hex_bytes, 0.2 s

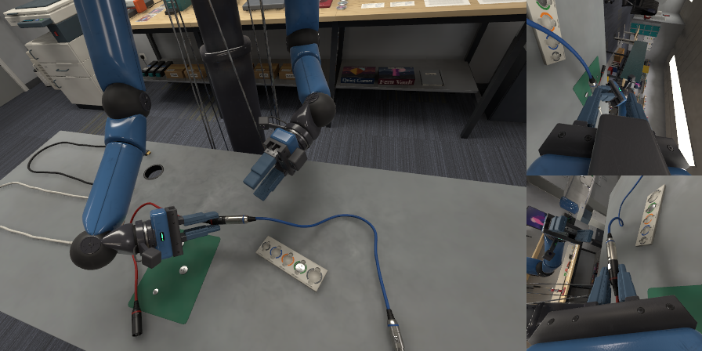R -180 474 293, 86 34 39, 1 73 -68, 18. L -70 406 325, -66 26 -71, -20 -96 -18, 47. Base. Camera 566, -10 75 66, 99 14 0

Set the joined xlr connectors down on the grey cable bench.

76B7C786E6E56FA55EFFE83689B77191E80576F802800800800
